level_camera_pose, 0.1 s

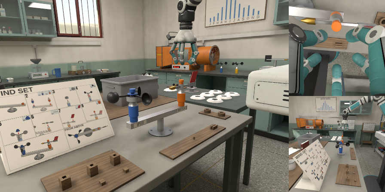R 197 48 954, -2 100 6, 99 3 -11, 58, tips 0 -37 146, 34 -11 146, 22 29 147, -22 30 146, -35 -11 146. Base. Camera 380, -1 22 97, 100 3 0
R549512488498600506599503489058t500500500i500500500m500500500r500500500l500500500 B500500500

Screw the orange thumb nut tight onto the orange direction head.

R556508481493598517599509490060t500499500i501500500m501501500r499501500l499500500
